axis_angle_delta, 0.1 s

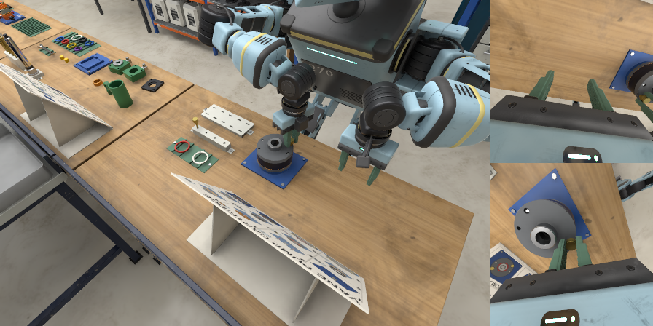R 434 34 917, 0 0 -100, -95 30 -1, 19. L 470 249 962, 1 1 -100, -1 -100 -1, 64. Base. Camera 939 324 1522, -45 -44 -77, -64 77 -7

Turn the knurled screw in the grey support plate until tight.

right position: -0.2 0.0 -0.1; rotation: 0.00 0.00 -1.00 27.0; gripper: 0.0
left position: -0.1 0.0 0.0
base: 0.0 0.0 0.0
